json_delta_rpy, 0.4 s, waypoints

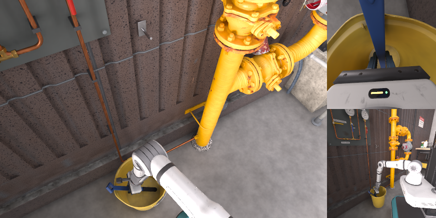R 533 -224 195, 28 17 -94, 54 -84 1, 22. Camera 284 79 1568, 13 -52 -84, -96 -28 2

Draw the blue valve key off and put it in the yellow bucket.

{"arm": {"position": {"x": -0.1, "y": -1.0, "z": -0.3}, "grip": 0.40}}
